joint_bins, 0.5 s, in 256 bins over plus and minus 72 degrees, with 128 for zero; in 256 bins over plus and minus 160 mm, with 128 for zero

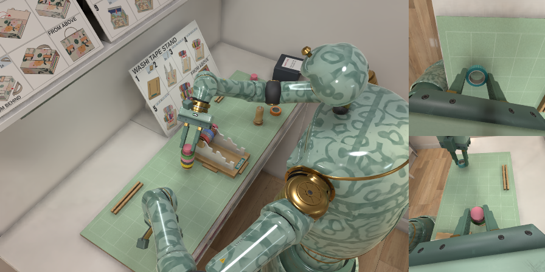R joints 70 7 -51 86 -131 98 108, 504 101 144, -11 69 -71, 97 22 6, 28. L joints 115 79 -120 121 -123 88 -86, 400 379 43, 0 0 -100, 98 -22 0, 44. Torso joints 251. Base. Camera 36 753 1048, 36 -58 -73, -85 -53 0

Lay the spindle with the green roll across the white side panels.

137 147 121 147 142 125 61 43 137 122 136 136 132 145 128 78 128 128 128 128
